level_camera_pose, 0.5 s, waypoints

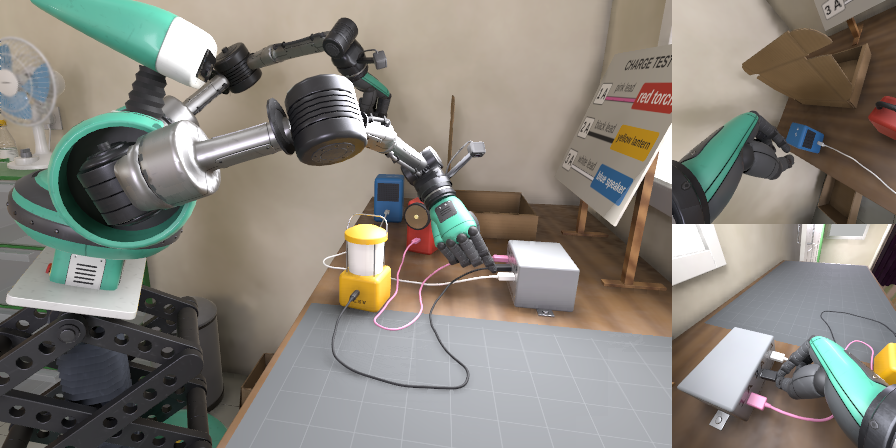R 267 302 743, 58 81 -10, -20 2 -98, 0, tips 13 41 124, 16 54 126, 7 44 70, -10 40 62, -21 40 56. L 81 99 1075, -9 98 18, -77 5 -64, 0, tips 15 -38 124, 17 -57 125, 6 -43 74, -10 -40 66, -22 -39 59. Base. Camera 351, 0 29 96, 100 1 0
R567575436558581490480502402000t500500500i500500500m500500500r500500500l500500500 L520525519491598518423505436000t500500500i500500500m500500500r500500500l500500500 B500500500

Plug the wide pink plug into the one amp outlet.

R569576435558581490480502402000t505530486i506470484m500500495r500501495l500500497 L520525519492598518423505437000m500500499
